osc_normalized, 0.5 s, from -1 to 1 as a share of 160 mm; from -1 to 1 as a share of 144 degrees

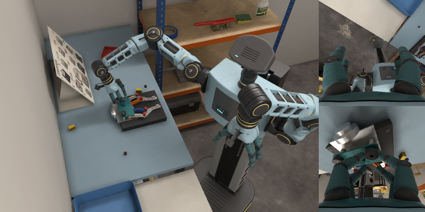R 266 -549 99, -27 32 -91, -75 -66 0, 26, tips 19 -21 131, 19 21 131, -19 18 131, -19 -19 131. L 413 166 532, 0 0 -100, 0 -100 0, 112, tips 19 66 131, 19 -66 131, -19 -66 131, -19 66 131. Base. Camera 996 350 1375, -49 -43 -76, -67 74 2

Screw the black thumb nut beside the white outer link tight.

[-0.008, -0.013, -0.001, 0.000, 0.001, 0.058, 0.87, 0.001, 0.101, -0.038, 0.000, -0.150, -0.060, 0.000, -0.140, -0.056, 0.000, 0.136, -0.057, 0.000, 0.000, 0.000, 0.000, 0.000, 0.000, -1.00, 0.000, 0.000, 0.000, 0.000, 0.000, 0.000, 0.000, 0.000, 0.000, 0.000, 0.000, 0.000, 0.000, 0.000, 0.000]
